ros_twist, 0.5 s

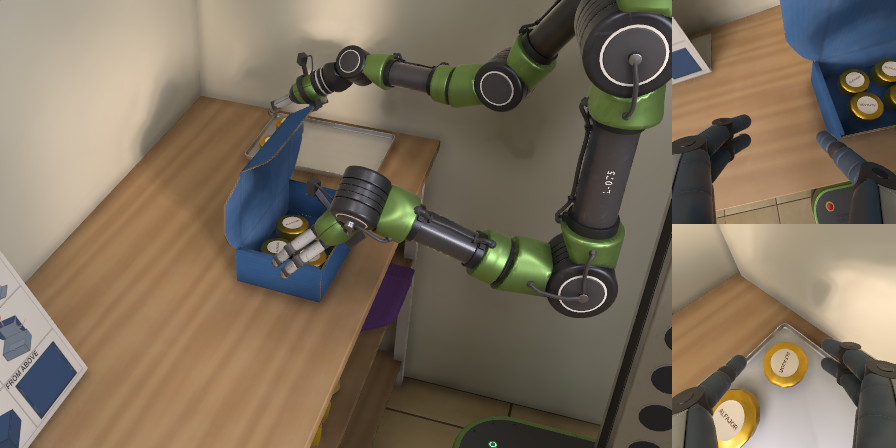R 753 -418 74, 52 -47 -71, -68 -74 -1, 82, tips 0 -50 146, 12 48 146, -12 48 147. L 510 214 162, 61 -2 -79, -29 -93 -21, 71, tips 0 45 145, 12 -44 147, -12 -44 146. Base. Camera 118 1341 1094, 23 -78 -59, -95 -31 4

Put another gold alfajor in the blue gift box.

right_twist: {linear: {x: 0.006, y: -0.003, z: -0.010}, angular: {x: -0.01, y: 0.02, z: -0.01}}
right_gripper: {position: 0.082}
right_thumb: {thumb_x: 0.000, thumb_y: 0.000, thumb_z: 0.000}
right_index: {index_x: 0.000, index_y: 0.000, index_z: 0.000}
right_middle: {middle_x: 0.000, middle_y: 0.000, middle_z: 0.000}
left_twist: {linear: {x: 0.000, y: 0.000, z: 0.000}, angular: {x: 0.00, y: 0.00, z: 0.00}}
left_gripper: {position: 0.071}
left_thumb: {thumb_x: 0.000, thumb_y: 0.000, thumb_z: 0.000}
left_index: {index_x: 0.000, index_y: 0.000, index_z: 0.000}
left_middle: {middle_x: 0.000, middle_y: 0.000, middle_z: 0.000}
cmd_vel: {linear: {x: 0.000, y: 0.000}, angular: {z: 0.000}}
